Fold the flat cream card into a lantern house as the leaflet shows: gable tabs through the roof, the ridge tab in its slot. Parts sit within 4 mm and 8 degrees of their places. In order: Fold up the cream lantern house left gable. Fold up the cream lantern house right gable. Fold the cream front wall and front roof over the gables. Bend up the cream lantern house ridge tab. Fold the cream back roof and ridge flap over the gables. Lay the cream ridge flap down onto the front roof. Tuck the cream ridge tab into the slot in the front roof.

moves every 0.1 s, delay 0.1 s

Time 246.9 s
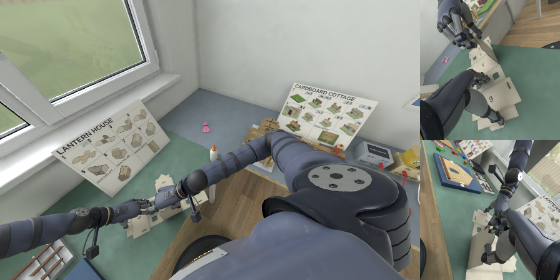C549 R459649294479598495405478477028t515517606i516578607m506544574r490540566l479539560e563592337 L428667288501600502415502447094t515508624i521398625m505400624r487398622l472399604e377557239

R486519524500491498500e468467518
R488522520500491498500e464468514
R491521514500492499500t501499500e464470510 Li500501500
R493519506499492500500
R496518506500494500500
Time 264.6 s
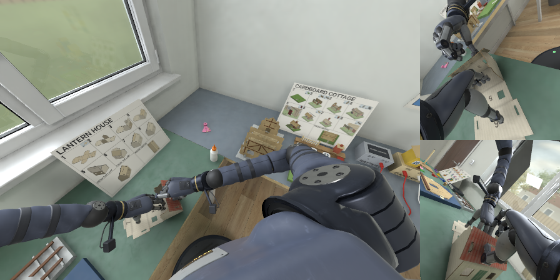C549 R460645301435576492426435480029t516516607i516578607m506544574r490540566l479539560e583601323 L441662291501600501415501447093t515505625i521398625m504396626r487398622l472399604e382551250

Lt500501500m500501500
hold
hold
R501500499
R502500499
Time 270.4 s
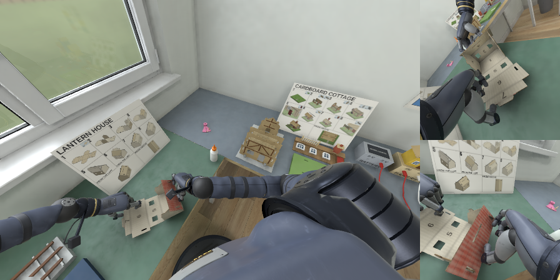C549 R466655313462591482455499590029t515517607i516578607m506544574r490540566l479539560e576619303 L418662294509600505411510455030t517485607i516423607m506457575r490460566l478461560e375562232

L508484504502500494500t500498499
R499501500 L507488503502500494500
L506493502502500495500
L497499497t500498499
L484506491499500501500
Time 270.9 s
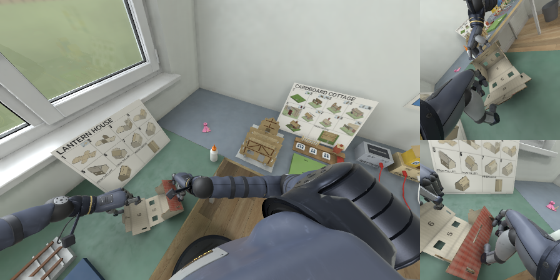C549 R466655313462591482455499589029t516516607i516577607m506544574r490540566l479539560e576619303 L421656296517598509413520456029t516484607i516423607m506457575r490460566l478461560e374561228

L481508491499495503500
L487505494500488503500t499500500
L492504496501483502500
Rt499500500 L494503497502482502500t500501500
L494504496502483503500
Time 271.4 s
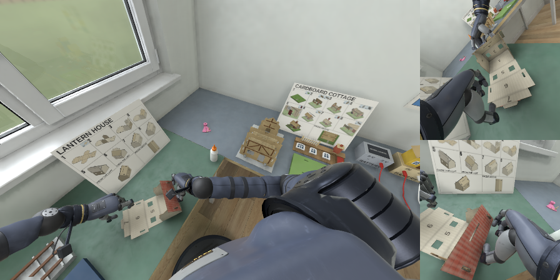C549 R465655313462591482456499590029t517516607i516578607m506544574r490540566l479539560e576620303 L414659292512599511422516440028t516483606i516423607m506457575r490460566l478461560e373561220

L494504496501483503500
L494505497501483502500t500501500
L495505497502483502500
L496506496502482502500
L497506496501482502500
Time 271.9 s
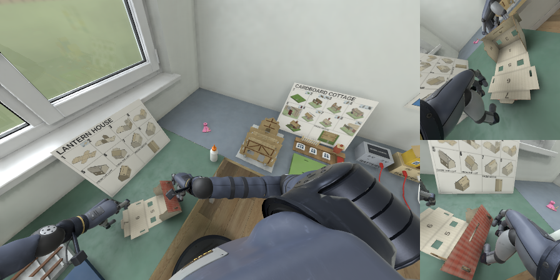C549 R465655313462591482456499590029t516516607i516578607m506544574r490540566l479539560e576620303 L410661291503599516445515418028t516483607i516423607m506457575r490460566l478461560e372562213

L498506496501483502500
L499507496501483503500
L501507496502483503500
L502508496502483502500
L502507497501485502500e502510502
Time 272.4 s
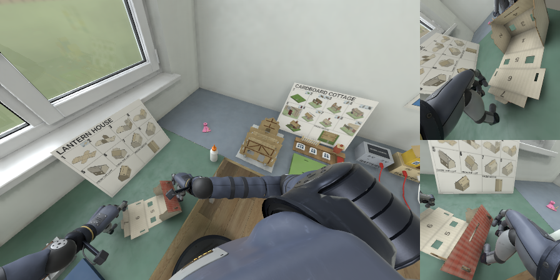C549 R465655313462591482456499590029t516516607i516578607m506544574r490540566l479539560e576620303 L409665289494598518472515405029t516483607i516423607m506457575r490460566l478461560e373566209

L503505498501488502500
L502502499501492501500
L501501499
hold
hold
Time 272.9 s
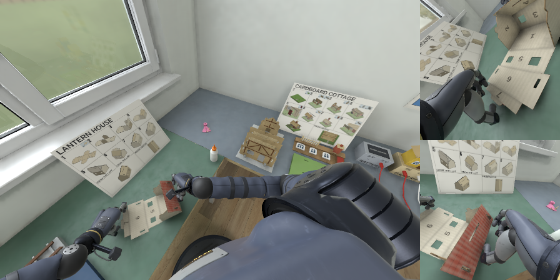C549 R465655313462591482456499590029t516516607i516578607m506544574r490540566l479539560e576620303 L410667288488598518490517402029t516483607i516423607m506457575r490460566l478461560e374571209

R499499499500501500500 L499505499499501501500
R498499497 L498509498
R498500497 L499508498500497500500
R498501498 L501505500500493500500
L504502501500488500500
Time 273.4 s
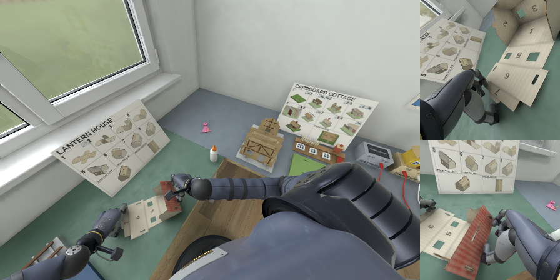C549 R465655312462591483456499590029t516516607i516578607m506544574r490540566l479539560e575620302 L409670287487598517493516402028t516483607i516423607m506457575r490460566l478461560e374572210

L505502501498484500500
L504503501494487500500e502503519
L503503502489492499500
L501503502488495498500t503501501i499500501
L501501501490497499500
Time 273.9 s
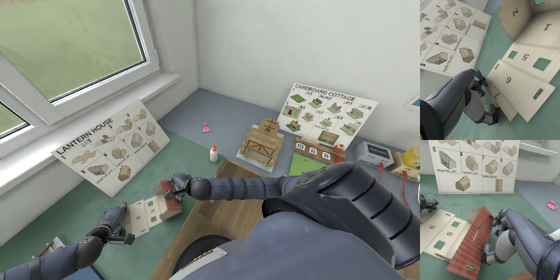C549 R465655312462591483456499590029t515516607i516578607m506544574r490540566l479539560e575620302 L410671287485599503514505401028t514484607i516423607m506457575r490460566l478461560e375574217

L500500500493498499500t504500500
L501501500494498499500e500499504
Rt501500500 L501501500495498499500i499498502
L501501499496497499500
L501502500496496500500t504499498i499497502e501503503
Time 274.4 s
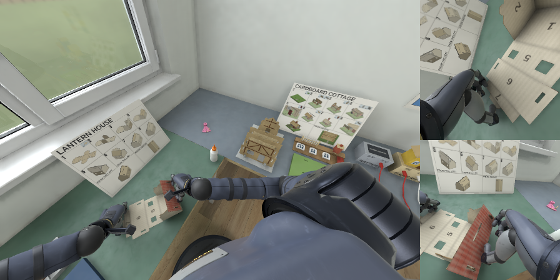C549 R465655312462591483456499590029t515517607i516578607m506544574r490540566l479539560e575620302 L411671287487599492517494402029t514484608i516424606m506457575r490460566l478461560e375572222

L502502500497495500500
Rt501499500 L502502500499495499500t505499498i499496503
L502502500500494499500
L502502500501494500500
Rt501498500 L503503501502494501500
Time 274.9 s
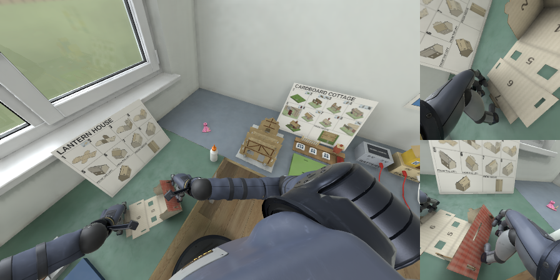C549 R465655313462591483456499590028t516517607i516578607m506544574r490540566l479539560e575620303 L411670287488599490526493404027t515483606i516423607m506457575r490460566l478461560e376574222

L503503501503494501500t505501499i499497502
L503503501504495501500
L502503500505496502500t503502500
L502503500505497502500i499496502
L502503500504499502500t500503500
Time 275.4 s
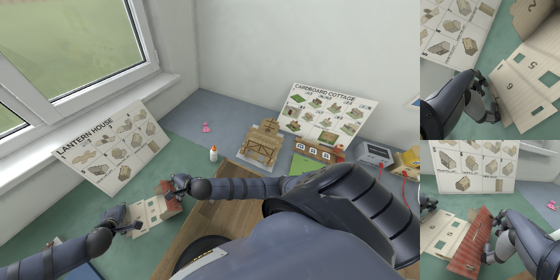C549 R465655312462591483456499590029t516517607i516578607m506544574r490540566l479539560e575620302 L412670287486599496534501406028t519482606i516423608m506457575r490460566l478461560e377577221

L501503500503500501500
Lt500502500i500499500
Lt500502500i500500499
Li501502498
Rt501498500 Lt500503500i501503498
Lt499503500
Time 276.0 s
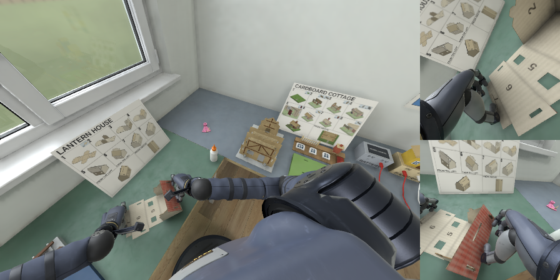C549 R464655312462591483456499590029t516517607i516578607m506544574r490540566l479539560e575620302 L412670288485599500535505406029t517483606i516422608m506457575r490460566l478461560e377579220

Li500501500
hold
Rt501499500
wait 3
L499503498
L499500498
L499496498e498495501
L499490499t500502500
L500485501500502500500t500501500
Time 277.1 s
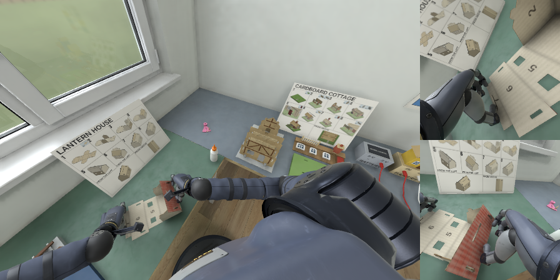C549 R465655312462591483456499590030t517516607i516578607m506544574r490540566l479539560e575620302 L412669287485599500535505406030t516485607i516423608m506457575r490460566l478461560e377578220

Rt499500500 L500489501499508499500t500499500
Rt499501500 L500494502500515499500
L499498501500517498500
L499498502500518498500
L500498502499518498500
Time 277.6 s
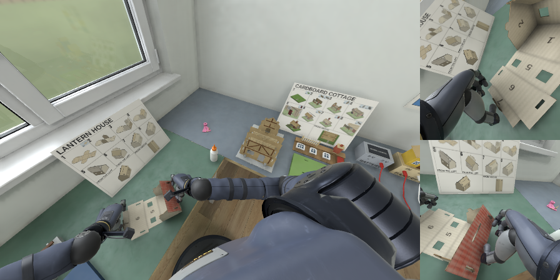C549 R465655312462591483456499590029t516516607i516578607m506544574r490540566l479539560e575620302 L412665288487599502513504401029t516484607i516423608m506457575r490460566l478461560e375572216

L501499502499518498500e496485499
L500499503500518498500
L500499503500518498500e498485507
L501500502499518498500
L501500503499518498500
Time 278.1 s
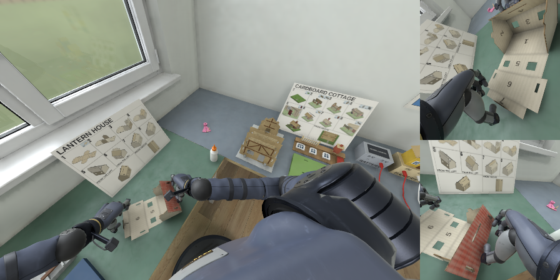C549 R465655312462591483456499590029t516516607i516578607m506544574r490540566l479539560e575621302 L413664290492600505478503402029t516484607i516423608m506457575r490460566l478461560e373565216

L501500503499517498500
L501500503500517498500
L501501502500518498500
L501501502499518498500
L500501502499518498500
